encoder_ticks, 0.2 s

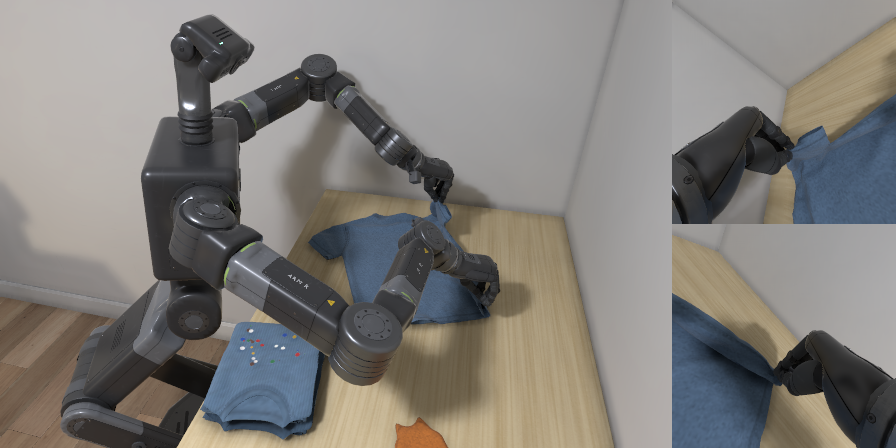R joints 74 43 -80 104 26 -68 72, 596 -171 60, 26 -1 -97, 97 -3 26, 0, tips 13 45 122, 21 47 124, 3 47 126, -12 47 122, -28 49 109. L joints 113 30 -118 100 48 -66 84, 607 149 124, 20 18 -96, -98 -2 -21, 0, tips 13 -38 124, 22 -48 125, 3 -48 126, -12 -47 122, -28 -49 109. Torso joints 240. Base. Camera 147 -969 791, 13 83 -54, 99 -16 -1
2891,2539,1143,3235,2340,1279,2864,0,13,45,122,21,47,124,3,47,126,-12,47,122,-28,49,109,3331,2390,705,3181,2597,1300,3005,0,13,-38,124,22,-48,125,3,-48,126,-12,-47,122,-28,-49,109,240,0,0,2048

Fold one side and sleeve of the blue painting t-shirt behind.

2900,2548,1128,3252,2334,1276,2880,0,20,75,105,18,27,114,5,36,119,-12,48,122,-28,49,109,3334,2397,705,3210,2586,1275,3031,0,20,-74,105,18,-27,114,5,-37,120,-12,-48,122,-28,-50,109,240,0,0,2048
